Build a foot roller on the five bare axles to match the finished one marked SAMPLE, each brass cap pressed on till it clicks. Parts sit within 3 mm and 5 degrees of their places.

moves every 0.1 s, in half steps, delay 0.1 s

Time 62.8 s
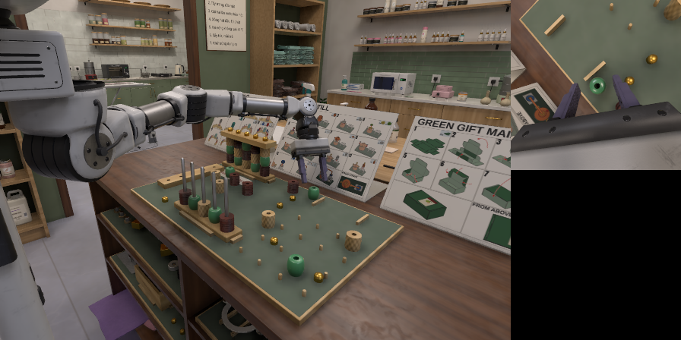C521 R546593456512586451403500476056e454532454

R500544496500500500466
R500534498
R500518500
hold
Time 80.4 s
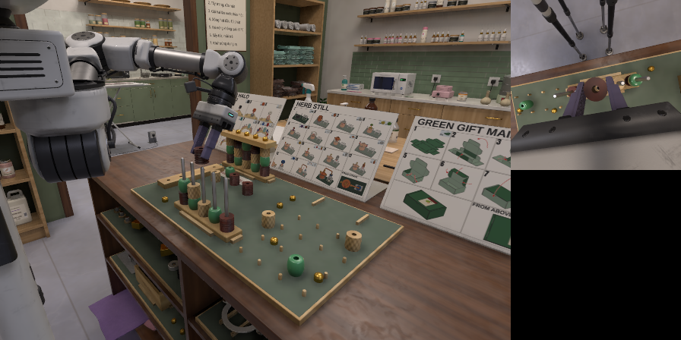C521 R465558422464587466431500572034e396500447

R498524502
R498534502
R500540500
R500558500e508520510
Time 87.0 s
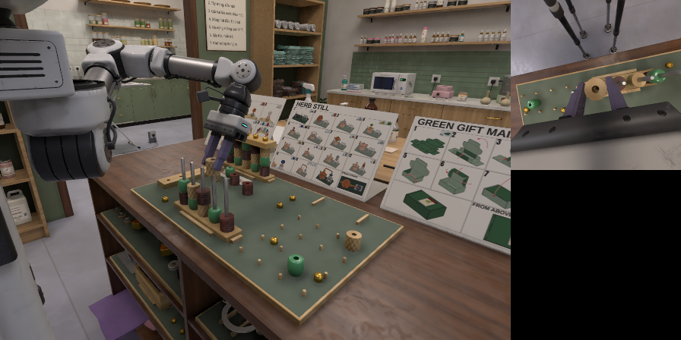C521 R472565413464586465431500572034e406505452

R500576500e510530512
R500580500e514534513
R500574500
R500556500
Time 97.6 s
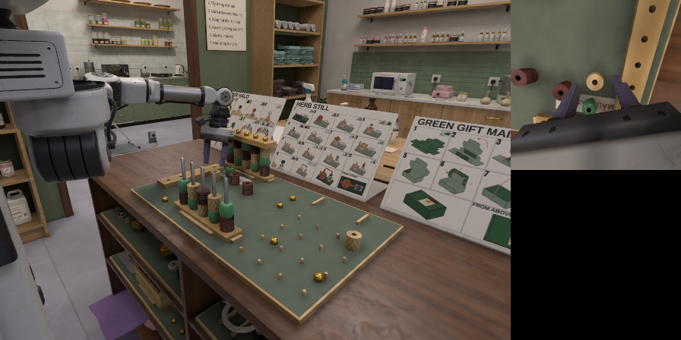C521 R464589491488597477411500545056e396523455

R504538492
R504548494e504518504
R502548498500500498465e504516504
R500534498e500512502
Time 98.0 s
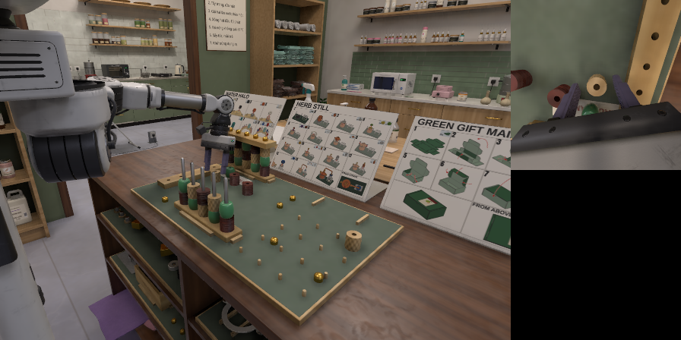C521 R465598490488597477411500545056e396527455

R500518500500500500500e502510502
R500506500
hold
hold
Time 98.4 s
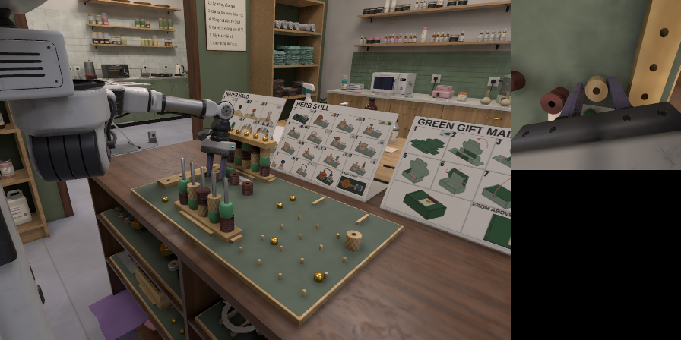C521 R465601490488597477411500545035e396528455

hold
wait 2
R498478498
R496454490500502500500
R489434466500506500500
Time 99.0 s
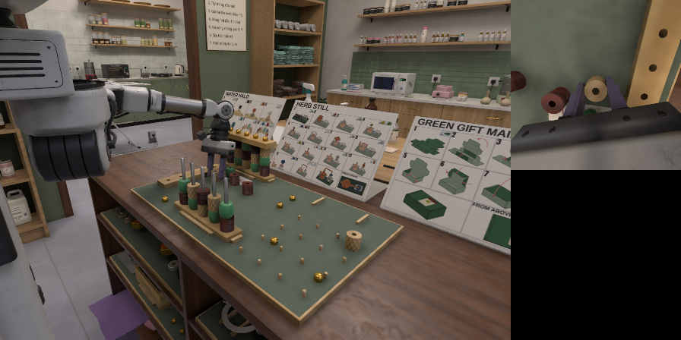C521 R464598490488597477411500545034e395525455

R482424441500512500500
R477422427500514500500
R475422423498516500500
R475424423498516500500
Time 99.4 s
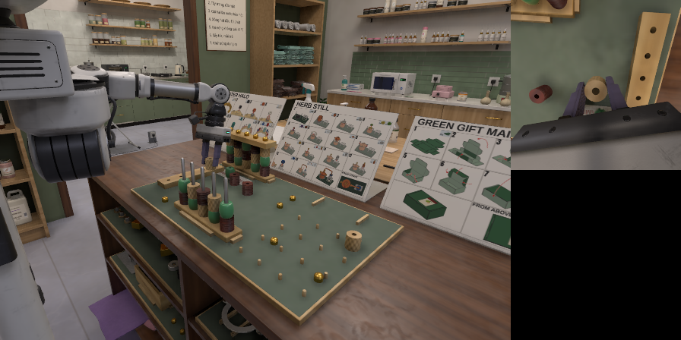C521 R460582477486597479415499553034e386515449

R475426421498516500500
R473428417498516500500
R471432415498516502500
R472444411498518502500e464462460
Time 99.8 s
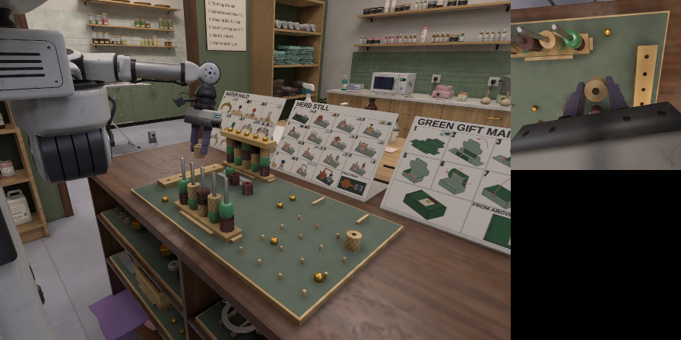C521 R455566459484597481422500562034e377506441

R472458411498518500500e464470460
R477478425498516500500
R482494445498512500500
R491502472
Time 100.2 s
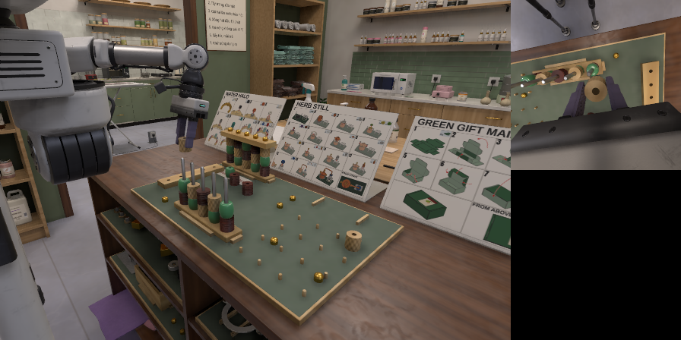C521 R449559442481597483430499572034e370502435

hold
hold
R500500500
R500502500
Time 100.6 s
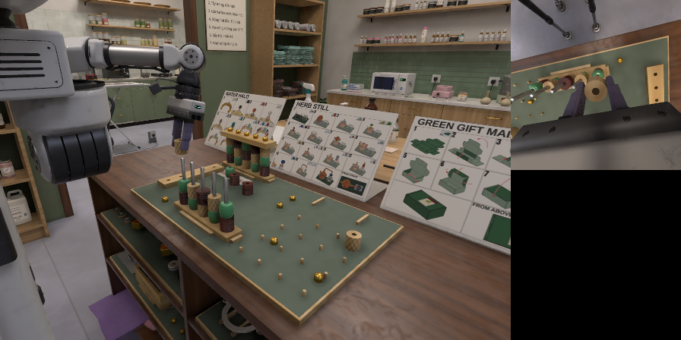C521 R448559440481597482431500573034e370502434

R500512498
R500522496
R500532498
R502542500
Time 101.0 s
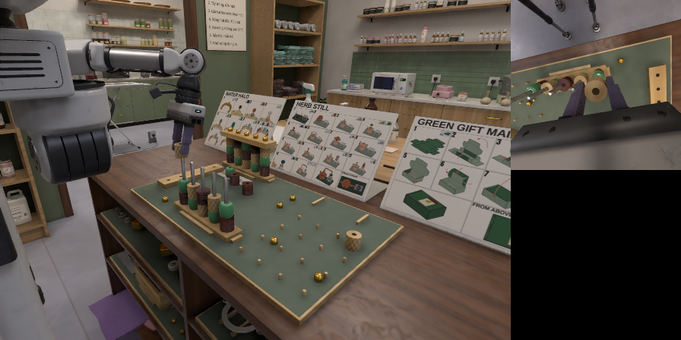C521 R448563440481597482431500572034e370504435

R500556500e502520510
R500566500e502520510
R500556500e502522510
R500536500500500500513
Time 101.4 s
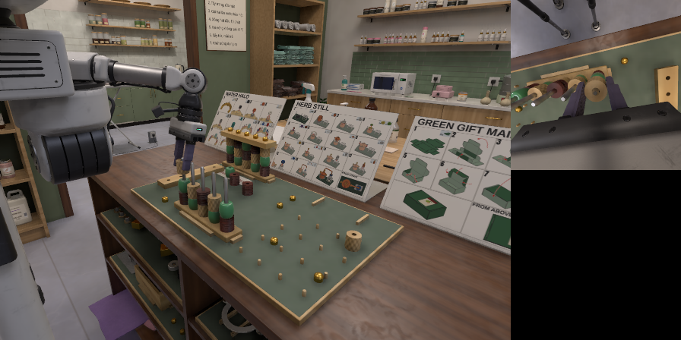C521 R448576440481597482431500573034e370509438

R500518500
hold
hold
hold
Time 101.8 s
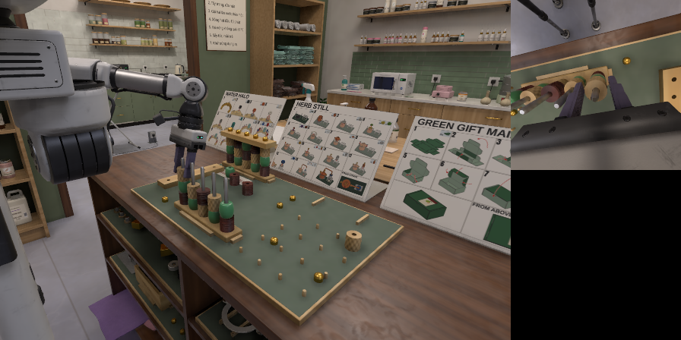C521 R448578440481597482431500572047e370510438

hold
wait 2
R510488510
R521474521
R533468533
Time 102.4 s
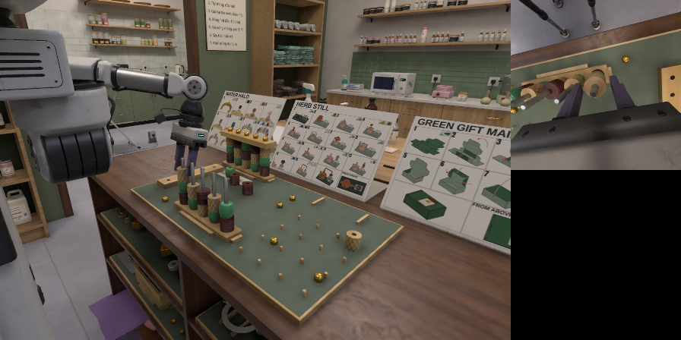C521 R451575442481597482431500572047e372509439

R540474544502498498509
R548498558506494494500
R551526570510492490500
R555540576510490488500e537522528
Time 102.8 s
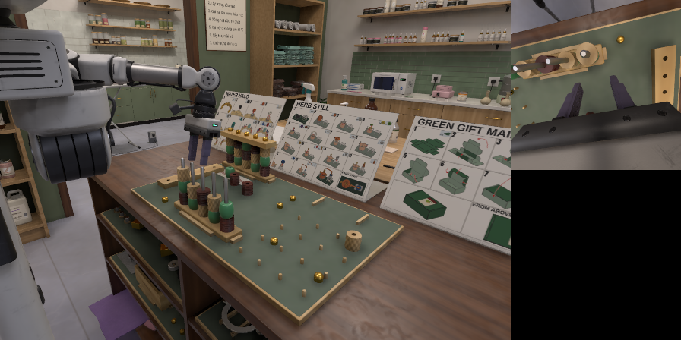C521 R461575454485598485428500570051e380511445

R555542578512490488500
R555540578512490490500
R555540578512490490500
R553540578514490489500
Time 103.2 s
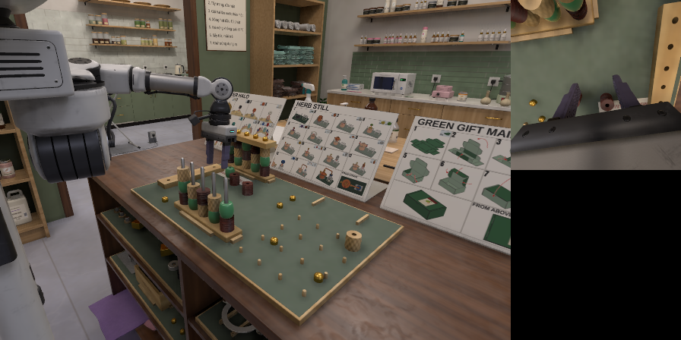C521 R473583471493599492423500564056e390516451

R549538574514490491500
R540528558510492492500
R526520539506496494500
R513510519504498496500
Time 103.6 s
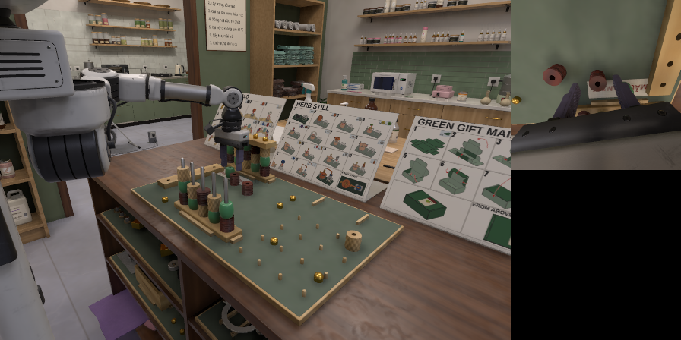C521 R481590483499600499420500560056e396521454

R504504506
hold
hold
R500518500
R502538500
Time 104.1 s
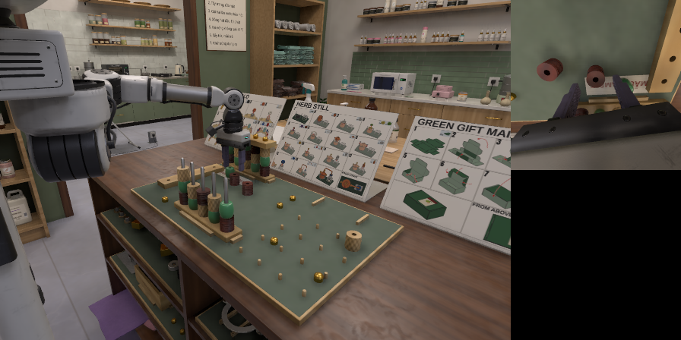C521 R482590484500600500420500559056e397522455

R502548500
R502546500502500500466
R500534500
R500518500500500500500
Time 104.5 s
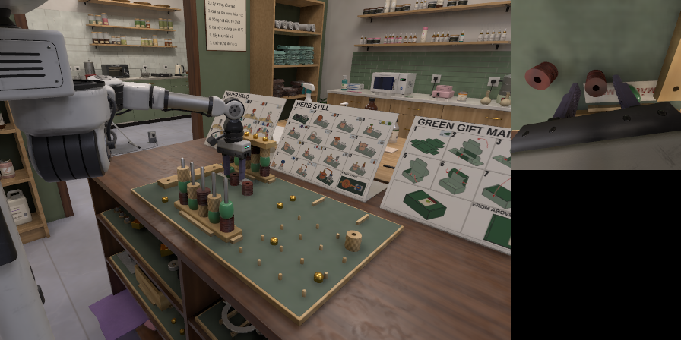C521 R482600484500600500420500559056e397527456

hold
hold
hold
hold
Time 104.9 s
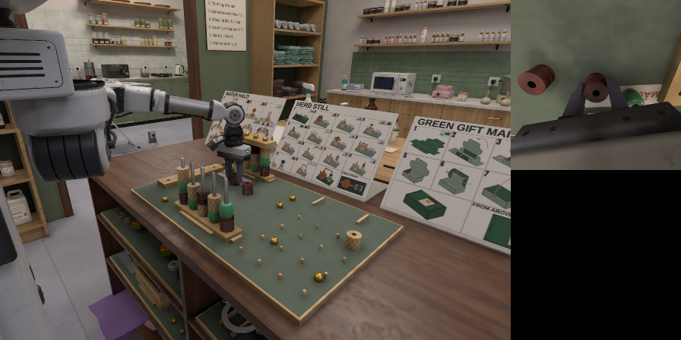C521 R482602484500600500420500559034e397527456

hold
hold
R500480498
R496460494500498500500
R487442471500490500500
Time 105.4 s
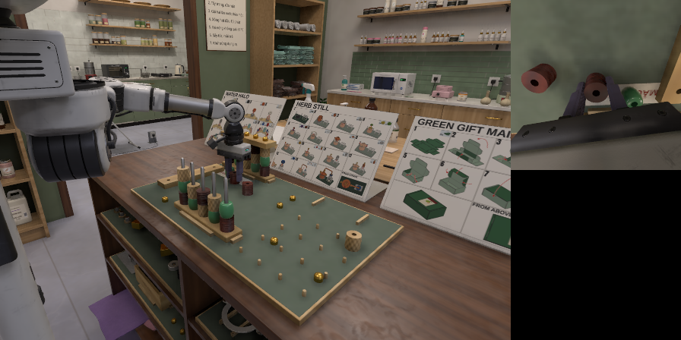C521 R482597483500600500419500559034e397525455

R478432449500482500500
R471430435500480500500
R467432431498478500500
R467434429498476500500
